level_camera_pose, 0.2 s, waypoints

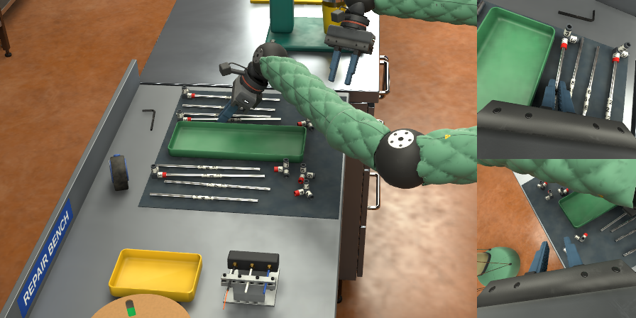R 203 966 1610, -28 78 -55, -89 0 45, 30. L -89 1091 1645, -60 80 3, 5 0 100, 7. Camera 1990, -3 60 80, 100 5 0
R551741652472578445411500545030 L478773661440580503505500600007

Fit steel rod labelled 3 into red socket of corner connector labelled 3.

R551742653 L478773661440580503505500600022
